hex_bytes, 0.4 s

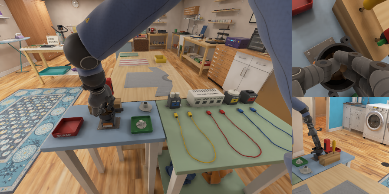R -216 387 469, -15 89 42, 47 -31 83, 0, tips 0 -11 174, 15 -2 174, -15 15 177. Base. Camera 500, 0 56 83, 100 0 0

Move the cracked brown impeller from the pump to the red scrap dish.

82D82B78B800800800FFF80081A7EB8007EE7F98007F2801800800800
